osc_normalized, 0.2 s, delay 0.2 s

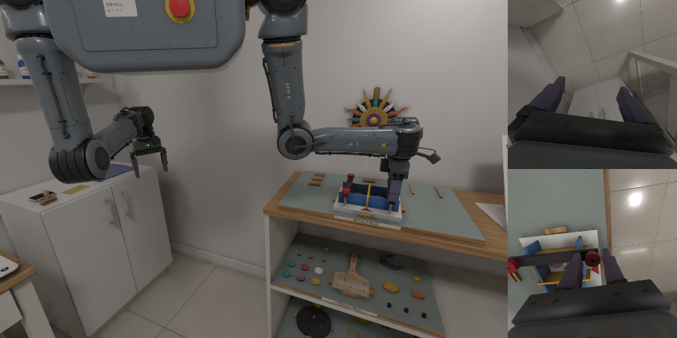R 108 -616 103, 0 0 -100, -89 45 0, 37. L 359 200 148, 0 0 -100, -50 87 0, 94. Base. Camera -567 -134 456, 94 -6 -33, -8 -100 -4

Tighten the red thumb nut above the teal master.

[-0.002, 0.000, 0.000, 0.001, 0.000, 0.615, 0.22, 0.000, 0.000, 0.000, 0.000, 0.000, 0.000, -1.00, 0.000, 0.000, 0.000]
